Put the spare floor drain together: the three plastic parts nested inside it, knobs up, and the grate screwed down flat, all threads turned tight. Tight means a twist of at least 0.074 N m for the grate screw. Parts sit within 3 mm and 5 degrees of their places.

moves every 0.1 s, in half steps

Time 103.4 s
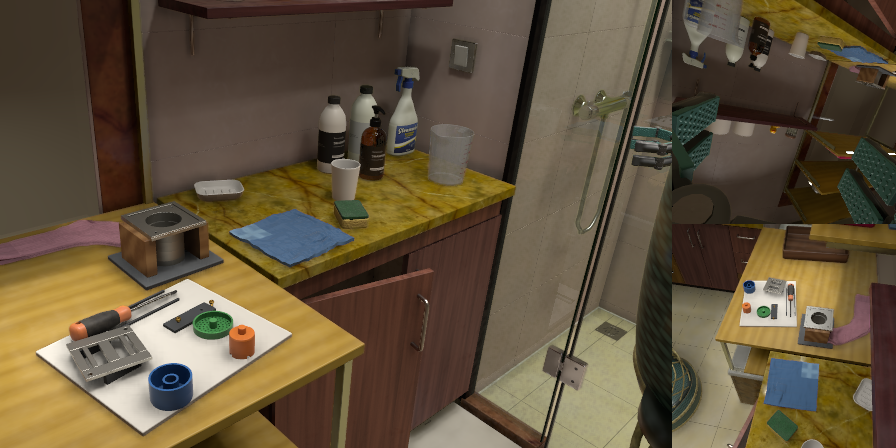C525 R665596572407507536464500407112e765495497

R499498499
B501500504
B504500514
B508500528
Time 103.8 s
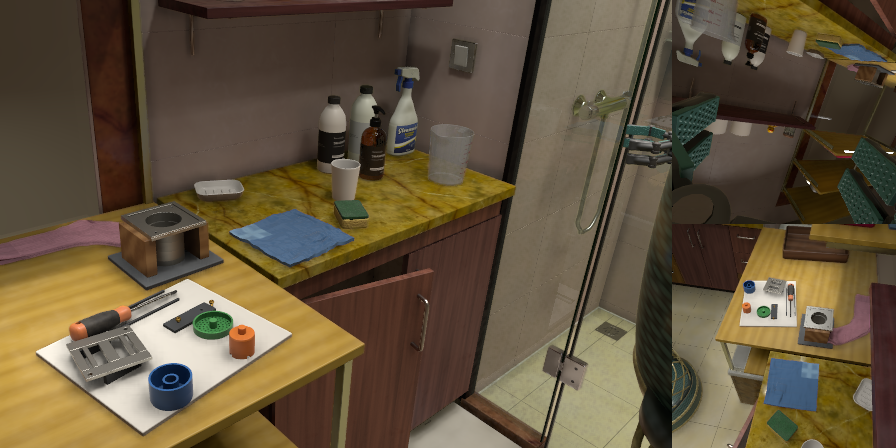C525 R662596573406507535465500406112e763495500

R492502503 B512500541
B516501553
R492500500 B519501563
B520501569
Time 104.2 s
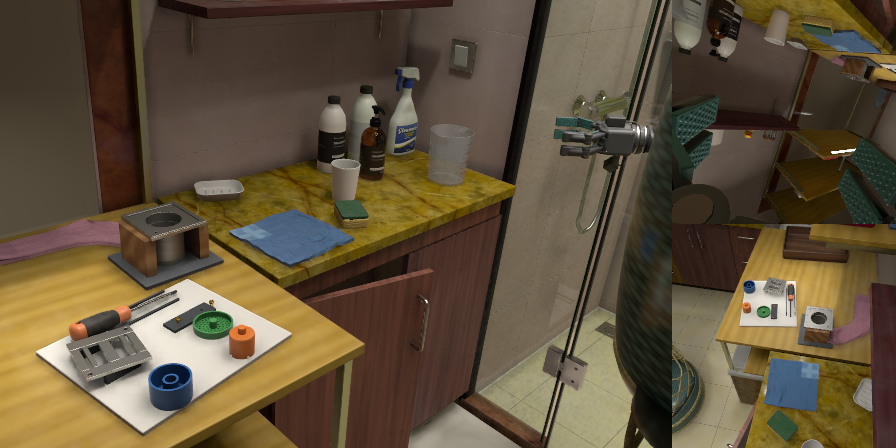C525 R622596583402507518482499402112e739495525

R490498496 B521501573
B522502575
B523502575
B521501570
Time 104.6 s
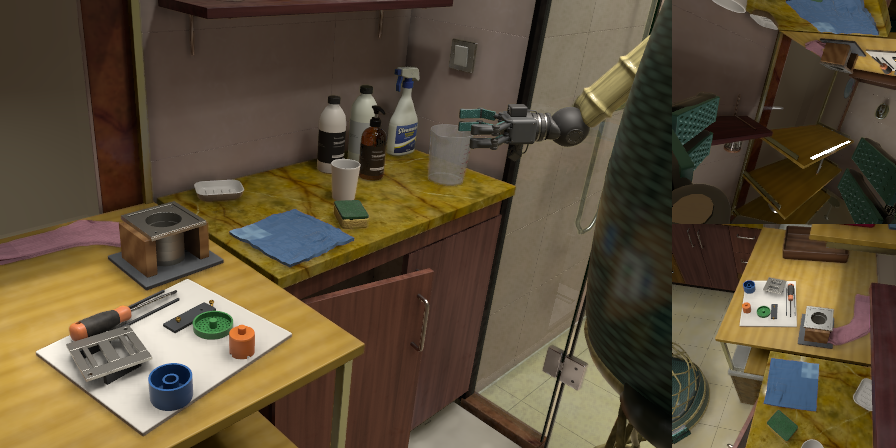C525 R570596585400507495505499400112e698495553

B519501562
B516501553
R501496493 B513501543
R503500497 B509501529
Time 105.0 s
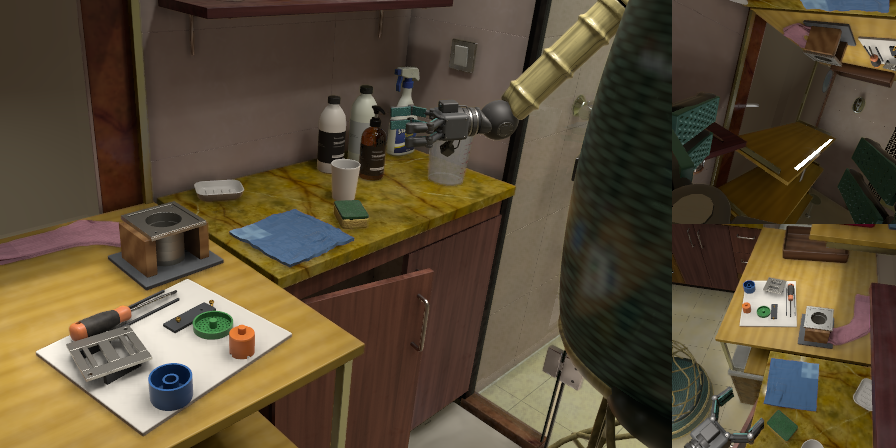C525 R539596579402507482518499402112e665494568

R506500500 B505500515
R511500502
hold
hold
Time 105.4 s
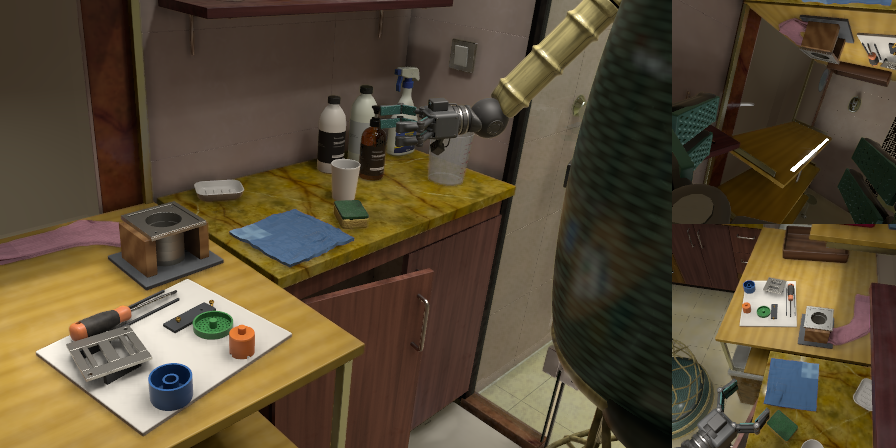C525 R534595577402507479521500402112e660495570

hold
R499504504
hold
hold
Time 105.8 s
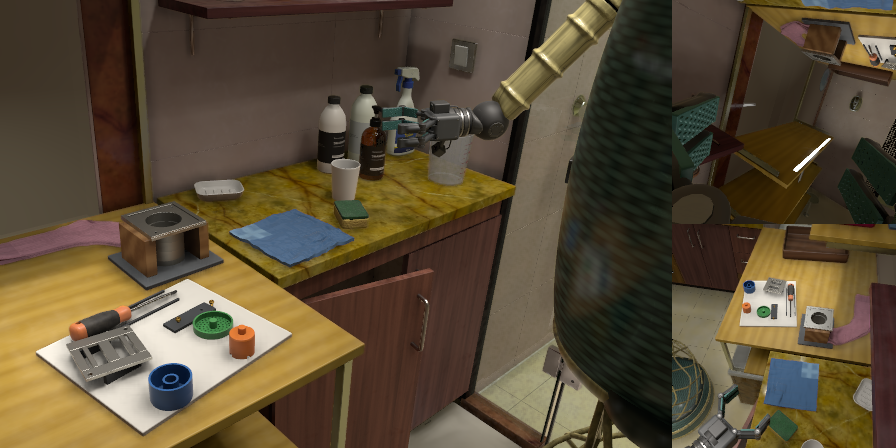C525 R535597579402507479521499402112e660495570

hold
hold
hold
hold
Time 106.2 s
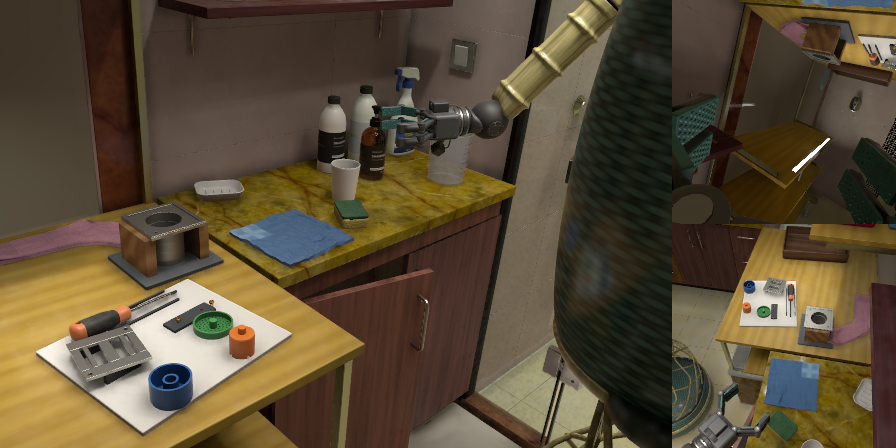C525 R534596578402507479521500402112e660494570

R497502497503500500500
R494504497507498498500
R488506495510498498500
R484508494515496498500
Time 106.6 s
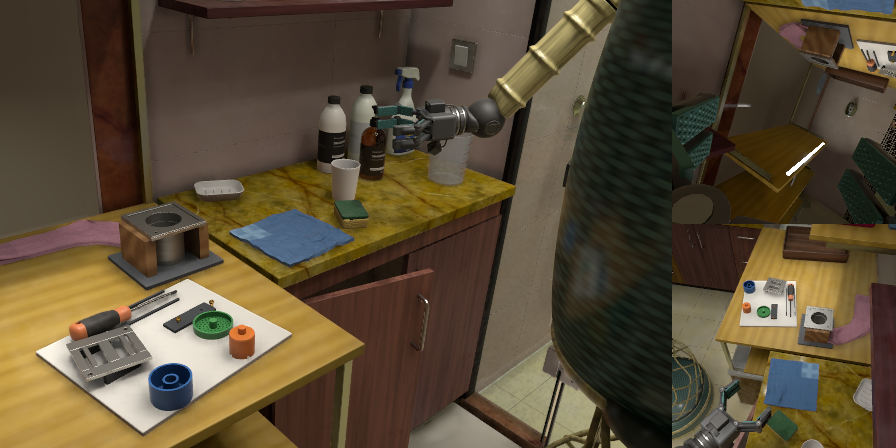C525 R532596576403509478522505403112e659495571

R480510489521494498500
R471508481525492496500
R463508472528492496500
R458508466534490496500
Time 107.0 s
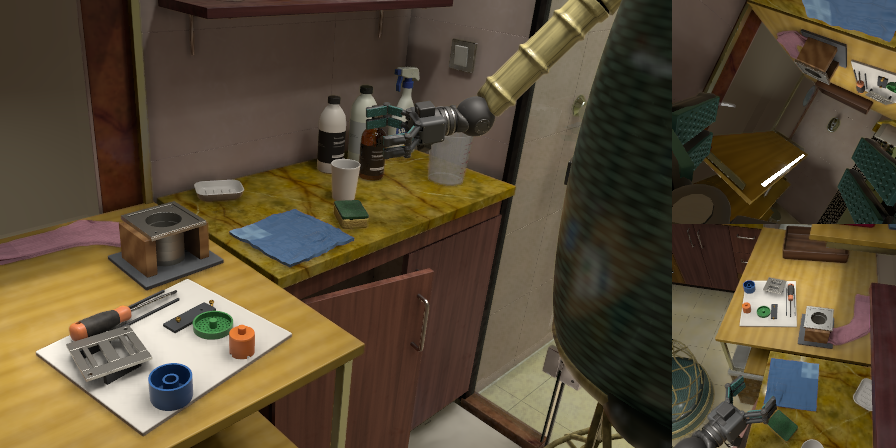C525 R526599573404516475528524407112e654494571

R455512461539488496500e473502505
R452512458541486497500e472506507
R453516457544484497500e465500506
R452516455547480497500e459500506
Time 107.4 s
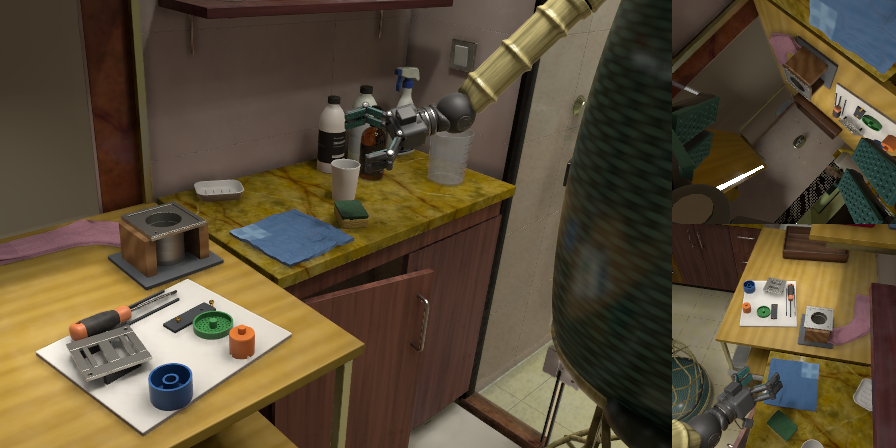C525 R516601565407525472537547420112e647495573

R450520454548478498500
R448520450551476498500
R447520440552474499500
R445518433554472501500
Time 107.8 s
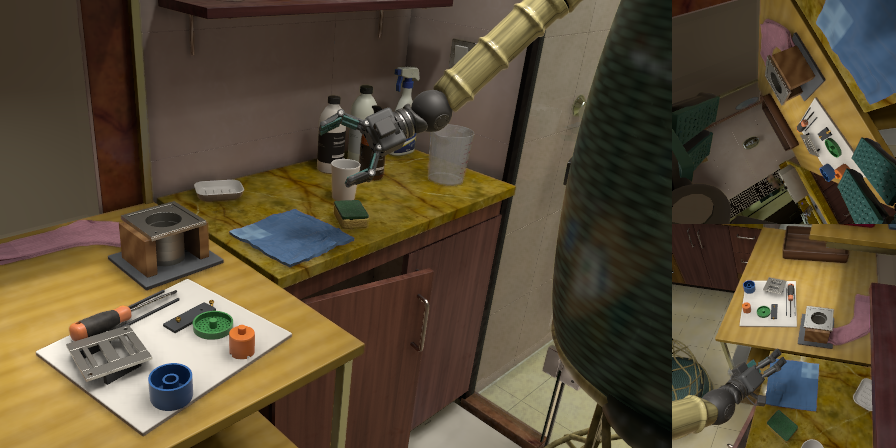C525 R504607552414538467550574456112e637496574

R446518431555470502500
R449516431555468505500
R451518430555466505500
R453518427553464505500
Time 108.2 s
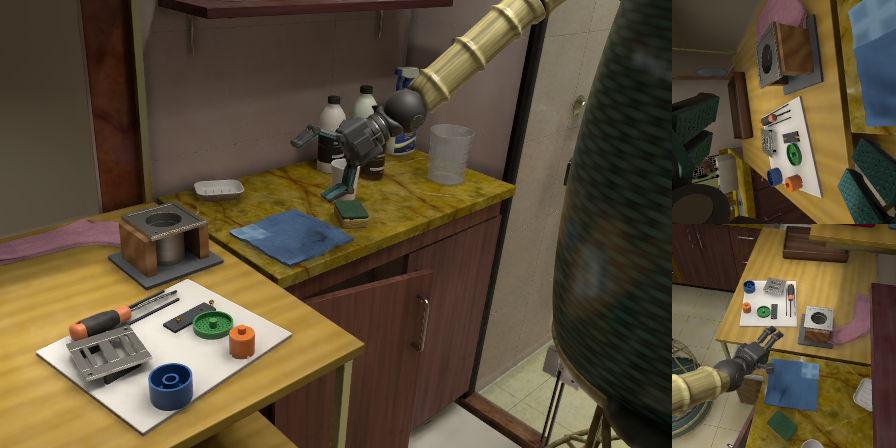C525 R492610537421550465552585503112e627500575

R455516425553462505500e441514500
R456512424553462508500e443516499
R459510424551460509500
R465510426548460509500
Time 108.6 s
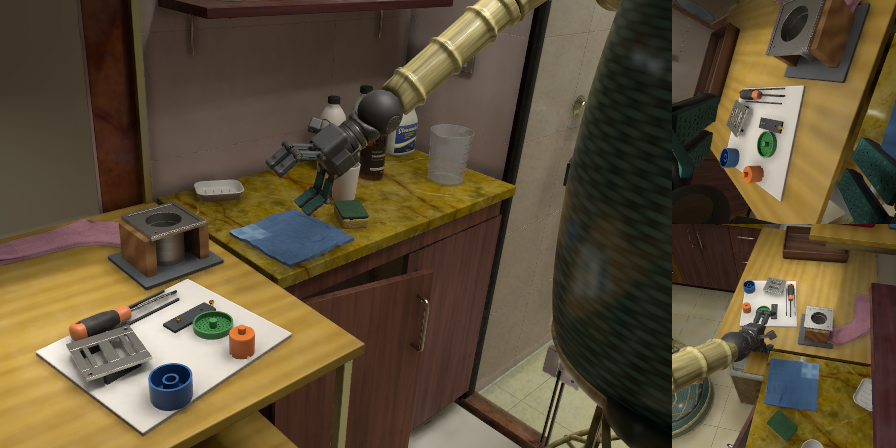C525 R483613521428560464539578549112e614504575

R467508429546462510500e459532500
R467504429543462510500e457532499
R470502432541462511500e459530497
R473500435539464511500e462530497
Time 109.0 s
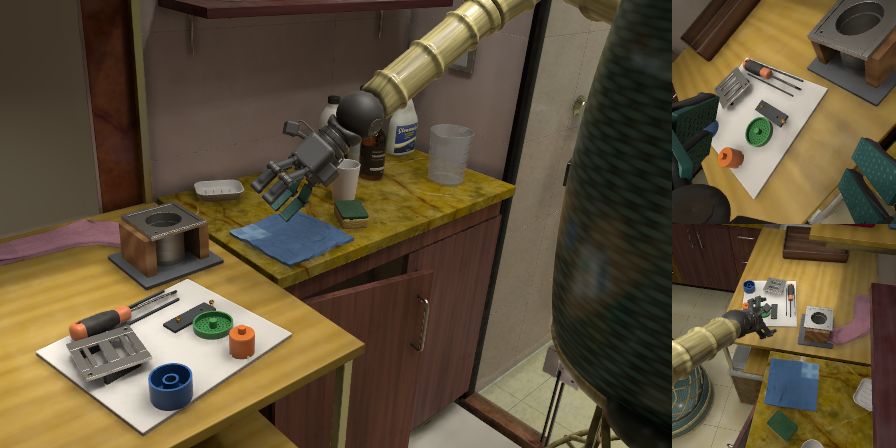C525 R477615506434566464515558580112e604510575

R478500439536466511500e463532496
R481498444534468510500e466530496
R482496448530470509500e473532497
R484494453527472509500e476532497
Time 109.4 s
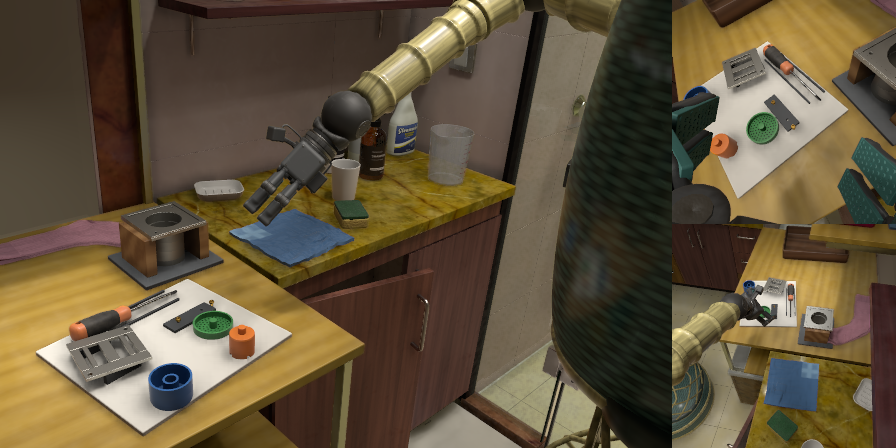C525 R472614494437570466491537592112e597517574

R487496458524476509500e474524495
R487494464520478508500e477520495
R489496468519480506500e481520496
R492496473516484504500e484520496
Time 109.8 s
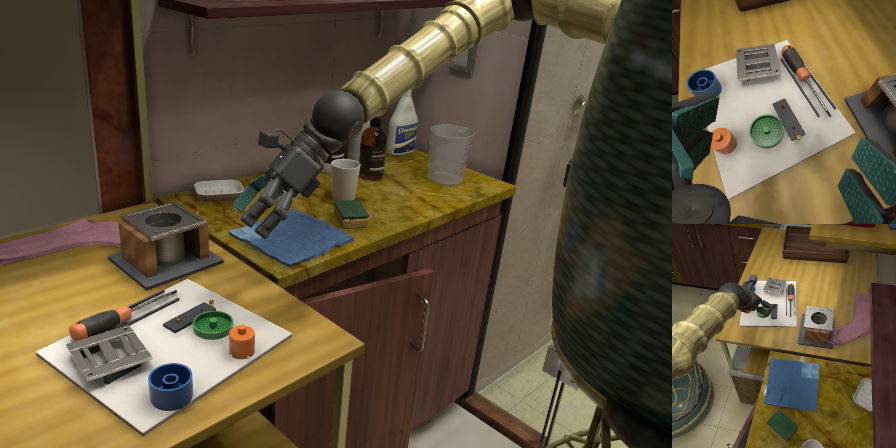C525 R470613487439572467474521594112e592521573

R495494479513488504500e487514496
R497496483507492504500e491510498
R497498489506494503500e497510500
hold
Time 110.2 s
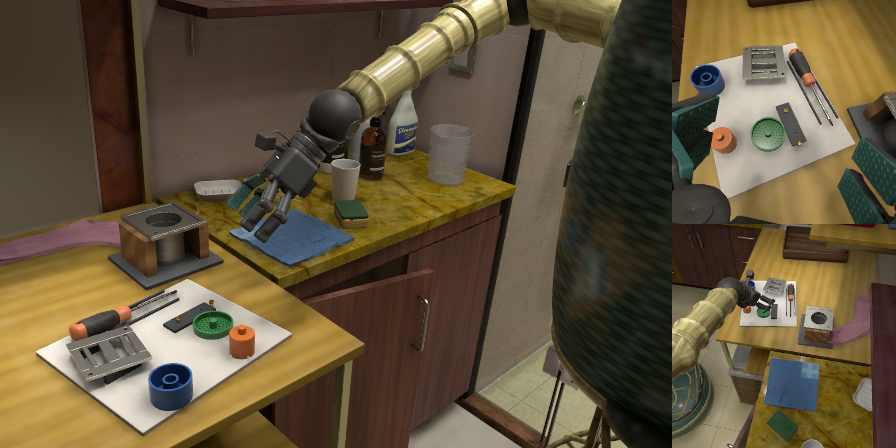C525 R469613484440573468468515594112e590524572

hold
hold
hold
R497502489500500500460
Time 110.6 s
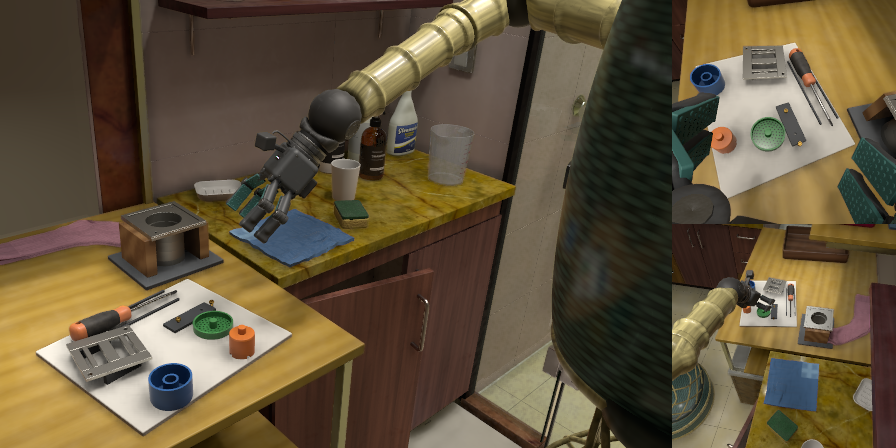C525 R469613484440573468468515594112e590524572

R492506476500500500460
R484512455501502501460
R478516436504504501460
R471520419506508500460
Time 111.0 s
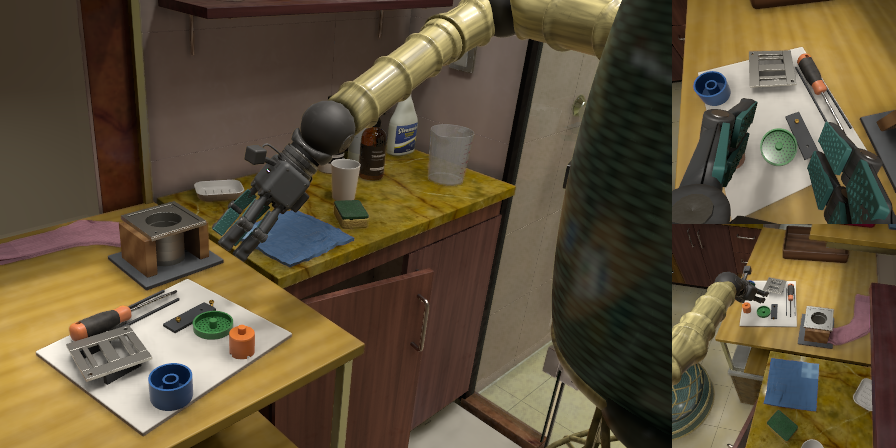C525 R465615473439573470470513594057e582529570

R468524411507512501464e424572465
R468528408509514502500e420584456
R470528409507514504500e416574447
R470530409507512504500e414560443
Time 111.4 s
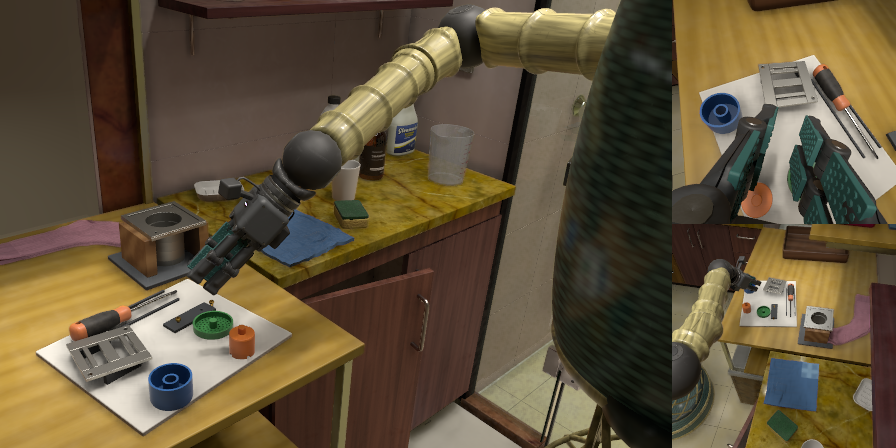C525 R459621456436574479478508597024e565543560

R468532408509512502500e412562433
R468534411510512504500e416560428
R470540415507512504500e422556425
R474544427506510503500e436550433
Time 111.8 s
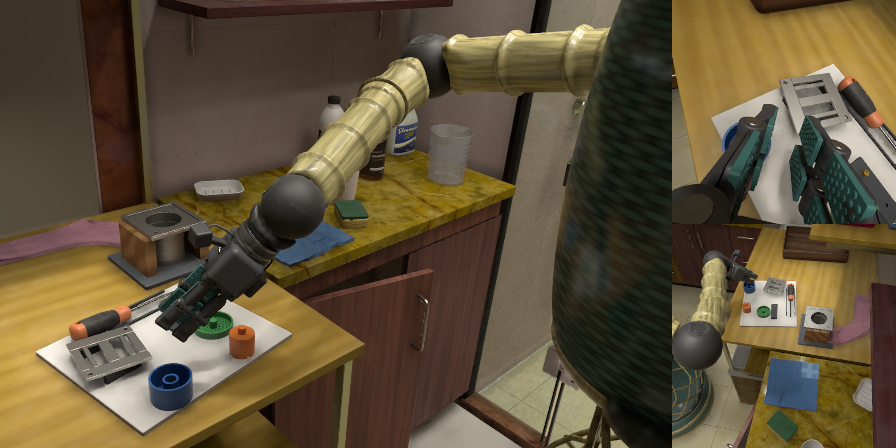C525 R452630435433574490487502599024e547555545

R481544441503506503500e454546444
R489536462e476536464
R497528483e489524479
R500514497e497510492
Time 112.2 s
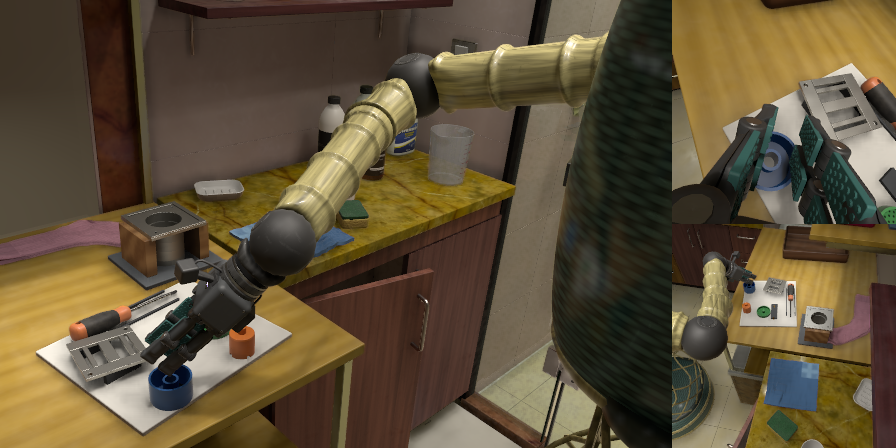C525 R449637428432573492489500599024e540563537

Re500504497
hold
hold
hold
R501504499
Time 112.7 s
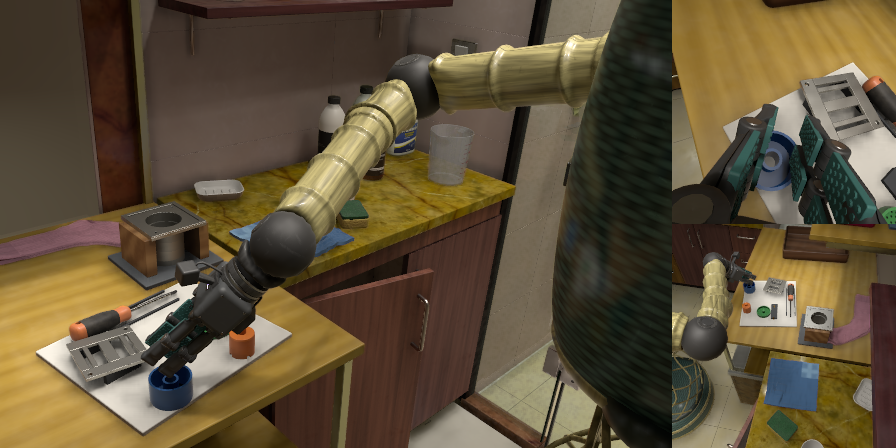C525 R449637428432573492489500599024e540563537

R500508497
R501512496501500499500
R500512497
R501510499
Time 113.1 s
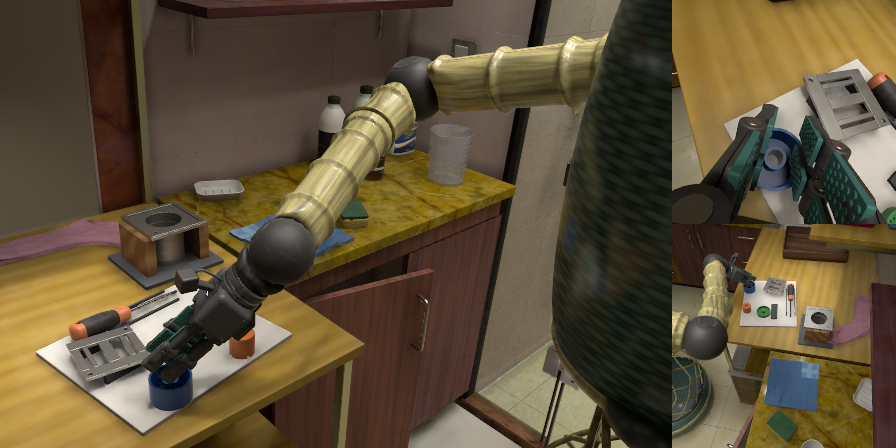C525 R450639428433573492489500599024e540564536

R500510500
R500510500e504514498
R500510500
R500508500
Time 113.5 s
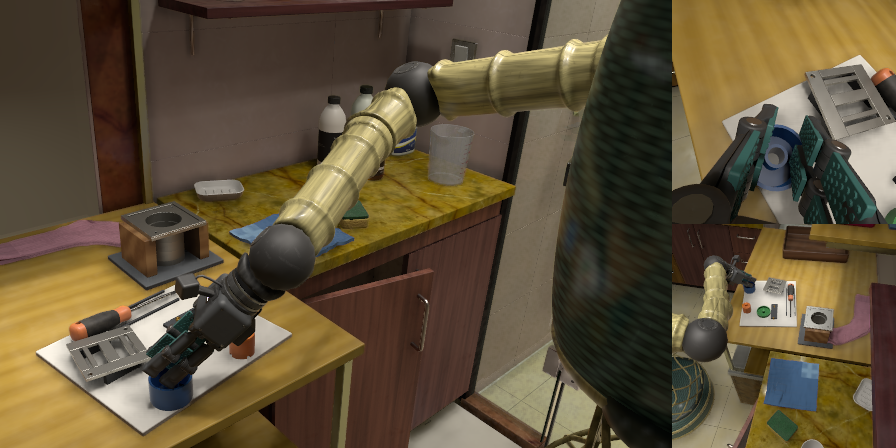C525 R450642428433573492489500599024e540566536

hold
hold
R501498499500500500476
hold
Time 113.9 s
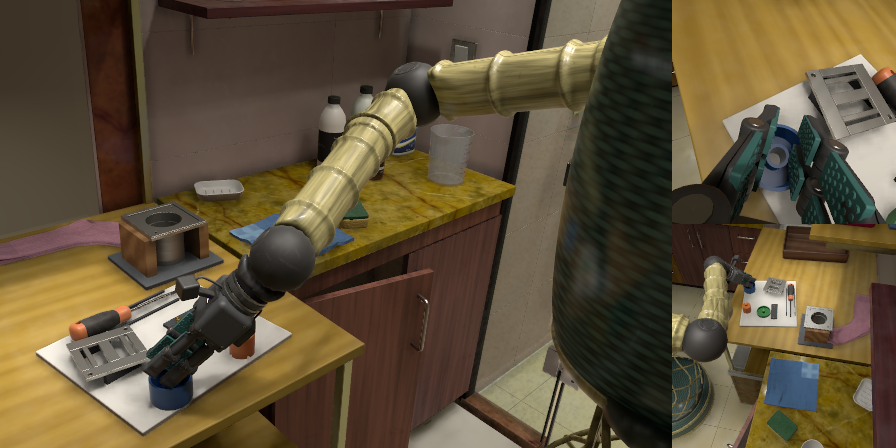C525 R450642428433573492489500599021e540567535

R500500500
hold
hold
hold
R500488500
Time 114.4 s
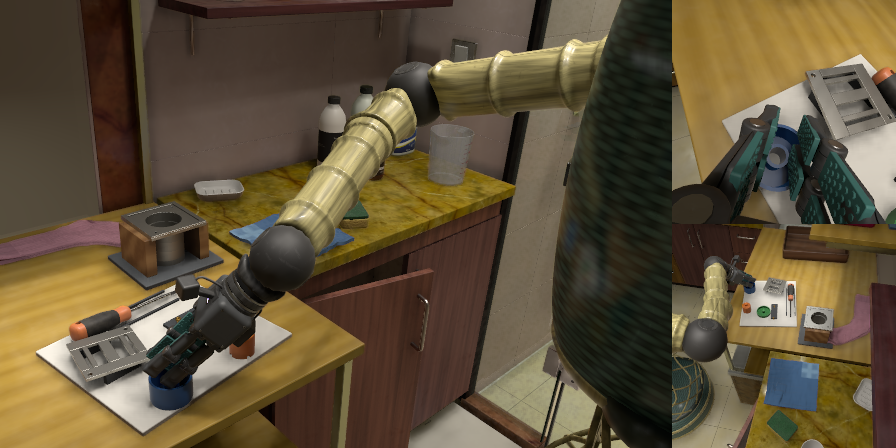C525 R450642428433573492489500599020e540567535

R499474504
R494456524500502500500e506468520
R488446546500504500500e515460531
R483446569500508500500e523454537
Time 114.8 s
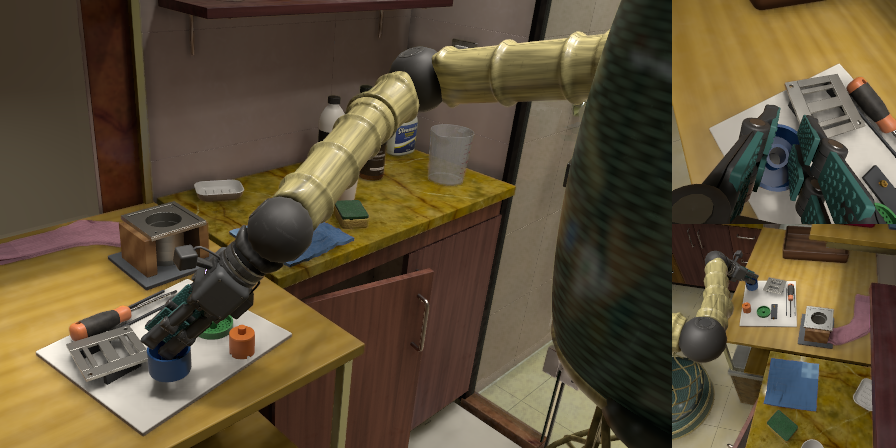C525 R448632435432573494491500600020e542561539

R479450584500510497500e528452540
R475458592500514497500e531456540
R473462594501516499500e531466534
R474468596501516499500e532472533
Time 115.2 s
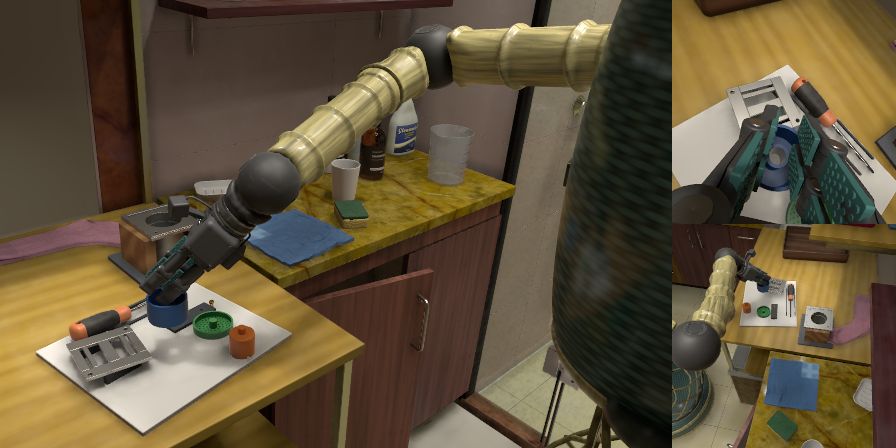C525 R442623454433574501501500600020e548552548

R474470599500516500500e531474528
R474474599500518500500e531474528
R474474599500518500500e531478526
R474476599500516500500e528476523
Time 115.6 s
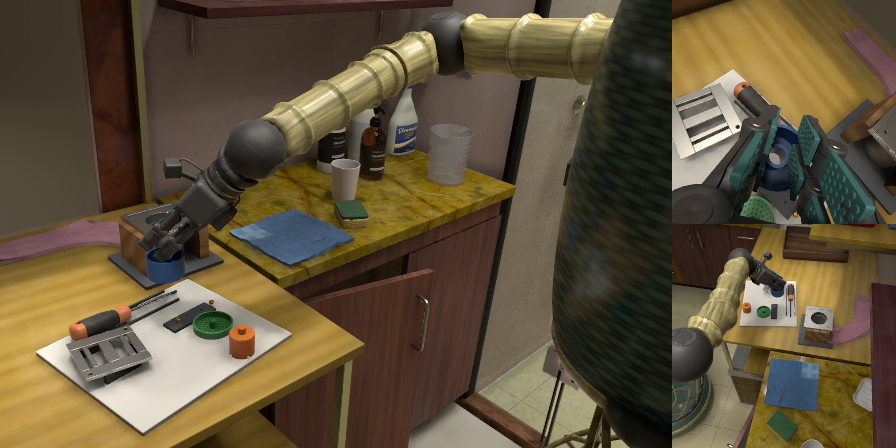C525 R437618476434575509514500599020e555546554

R476478600501516501500e525478520
R476480600501518501500e526486519
R474480602501518501500e523488516
R474484599501516501500e522490515
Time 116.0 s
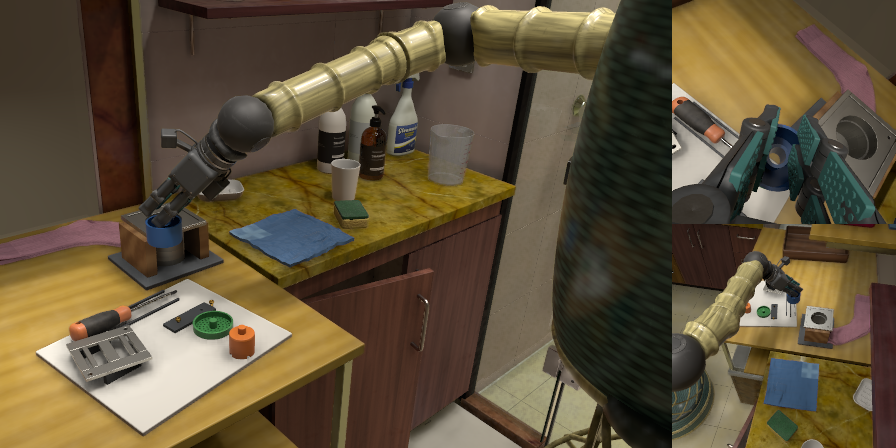C525 R431614498435574518526500597020e561542558

R476486600501516501500e522492515
R476490600500514503500e519494512
R476498597500512503500e517494511
R477508590501508501500e514502508
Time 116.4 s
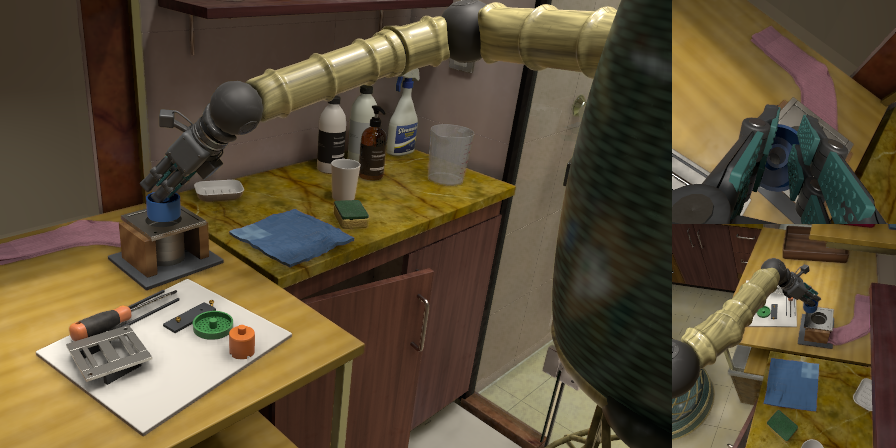C525 R426613520436573524535500594020e565541561

R480518574
R489524544
R496524519
R499514501
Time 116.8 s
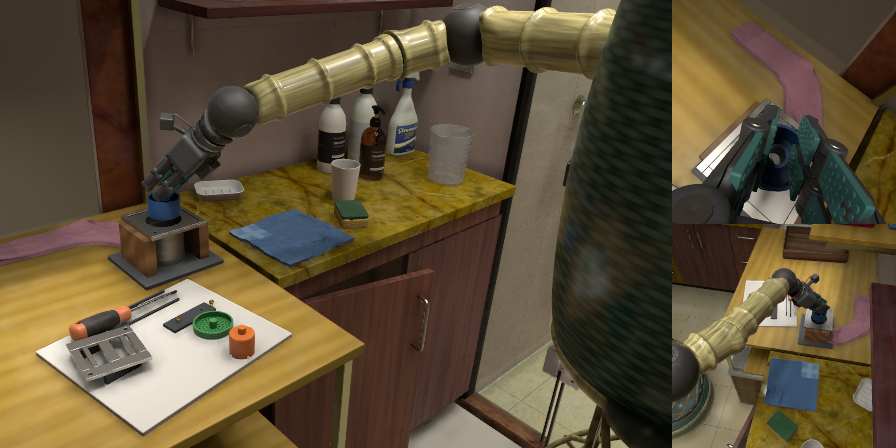C525 R424617528436573525536500593020e566542561

R499504499
hold
hold
hold
R499502501
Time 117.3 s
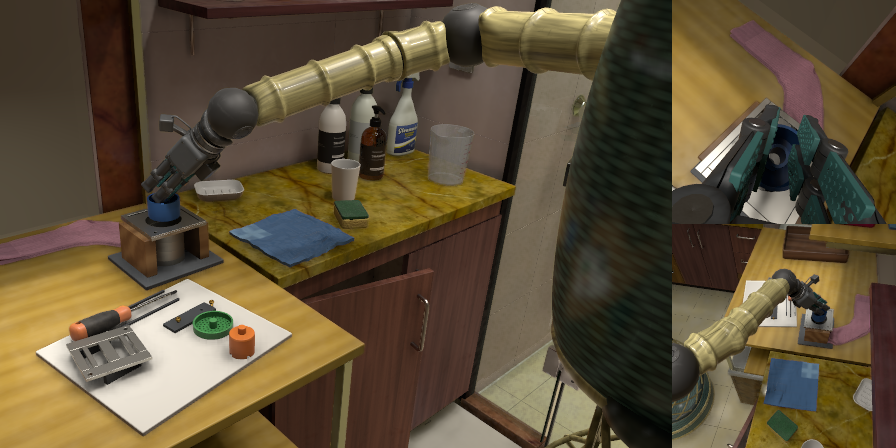C525 R423618528436573525536500593020e566543561

R497506503
R499510501
R500512500
R500510500
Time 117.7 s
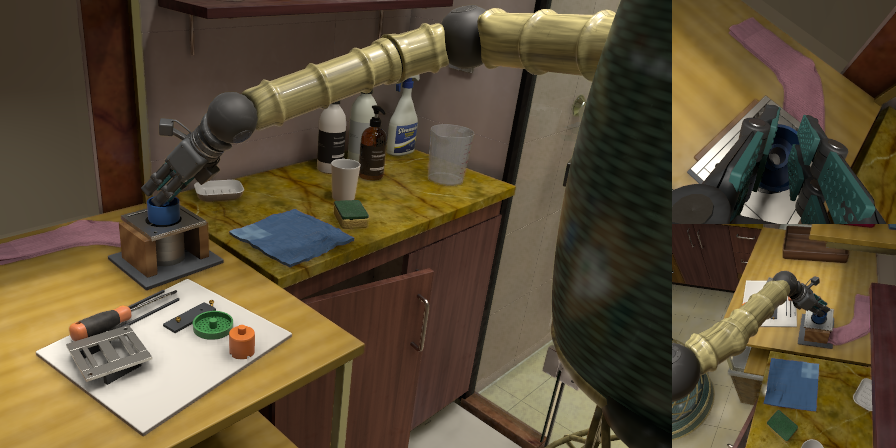C525 R423620529436573525536500593020e565543561

R500510500
R501510499
R501512499
R500512500e501514499
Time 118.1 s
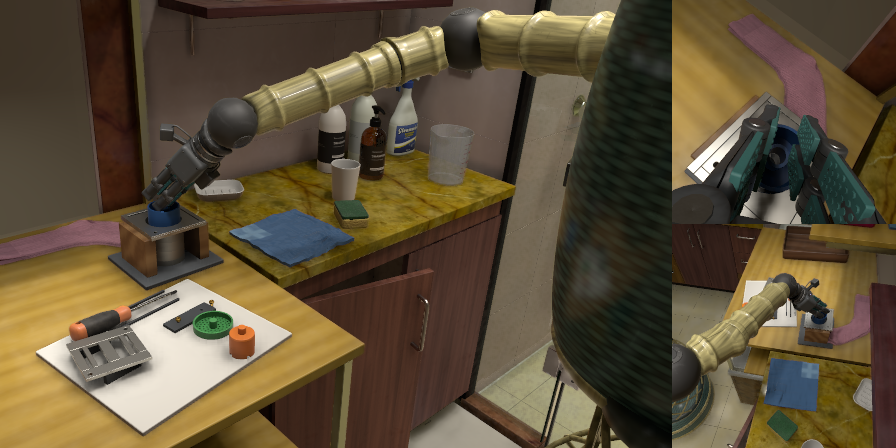C525 R423623529436573525536500593020e565544561

R500512500
R501510499
R500510497
R499510499
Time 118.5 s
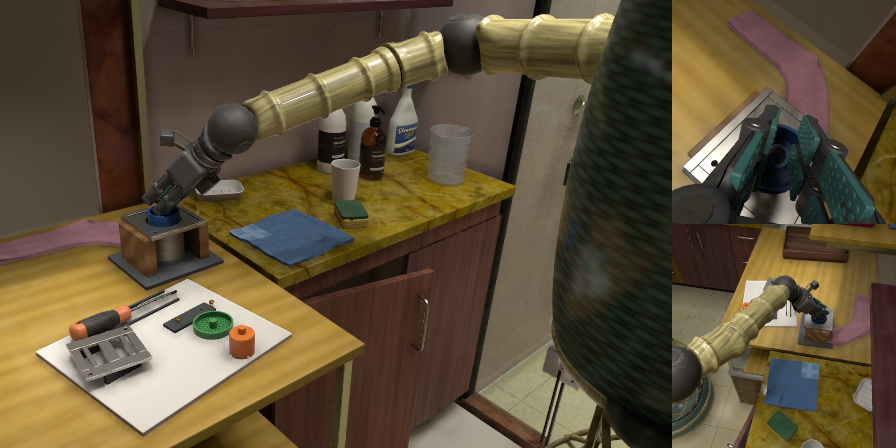C525 R423625529436573525536500593020e565547560

R500510500
R500510500
R500510500
R500510500
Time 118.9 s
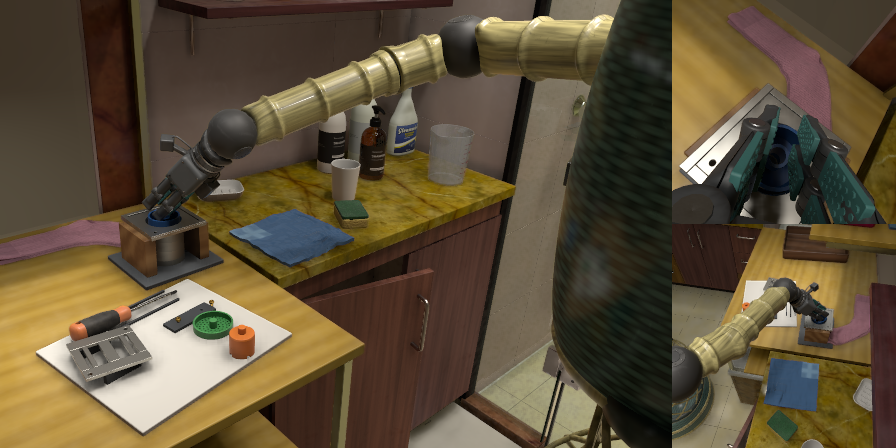C525 R423627529436573525536500593020e565548560

R500512500
R500512500
R501512499
R501510499
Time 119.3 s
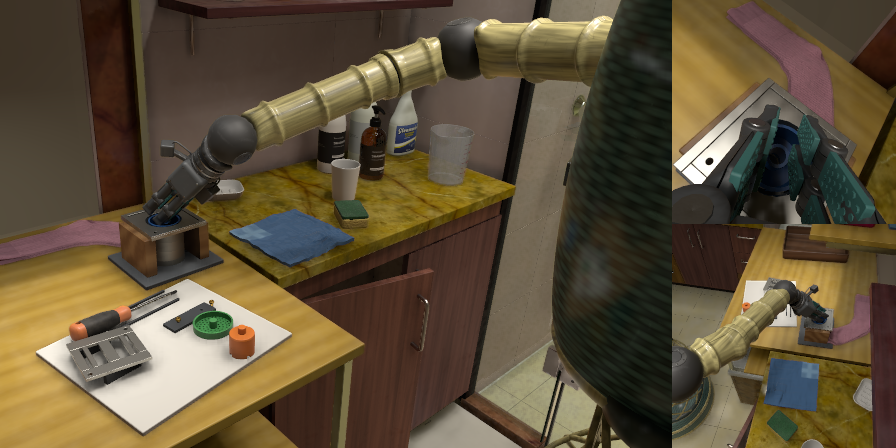C525 R423630529436573525536500593020e564549559

R501510499
R500510500
R500512500e501514499
R500510500
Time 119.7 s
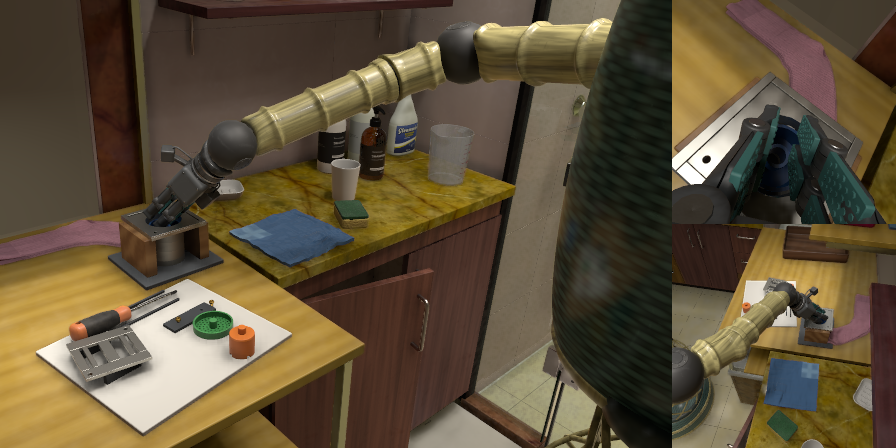C525 R423633529436573525536500593020e564551559

hold
hold
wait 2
R500498500500500500510
R500498500500500500504
